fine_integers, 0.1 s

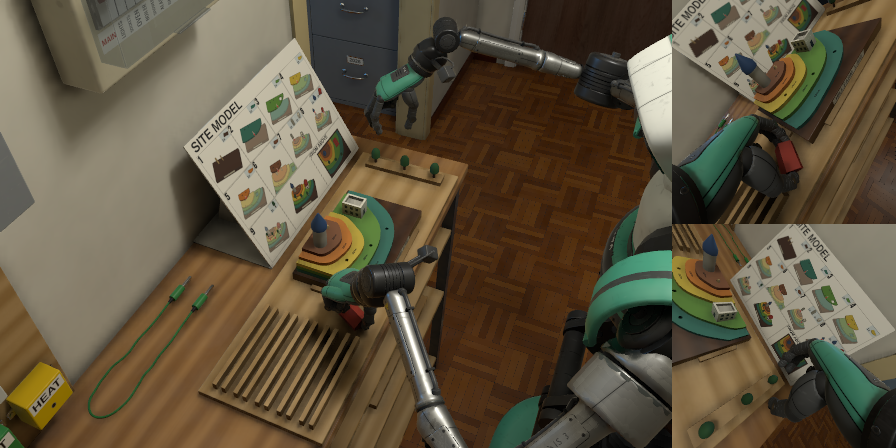R 603 -297 135, -1 0 -100, 86 51 -1, 48, tips 15 15 124, 24 79 126, 7 78 126, -10 40 66, -21 39 59. L 506 126 32, 0 1 -100, -89 46 1, 45, tips 15 -17 124, 24 -78 125, 6 -78 125, -9 -40 63, -21 -39 57. Base. Camera 190 780 973, 33 -63 -70, -90 -43 -4
60344,-29747,13547,-15578,-27209,65,4821,1478,1520,12430,2391,7869,12576,661,7814,12552,-975,4043,6601,-2090,3878,5946,50552,12601,3208,-16239,26834,210,4541,1482,-1743,12417,2364,-7776,12519,609,-7792,12490,-944,-4009,6334,-2087,-3916,5680,0,0,0

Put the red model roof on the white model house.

60350,-29749,13543,-15578,-27209,65,4827,1486,1489,12431,2388,7875,12574,658,7820,12549,-978,4045,6608,-2143,3906,5891,50604,12547,5764,-16236,26830,195,3041,1485,-2079,12341,2307,-7548,12459,609,-7536,12448,-996,-4062,6120,-2091,-4016,5524,-7,6,-2
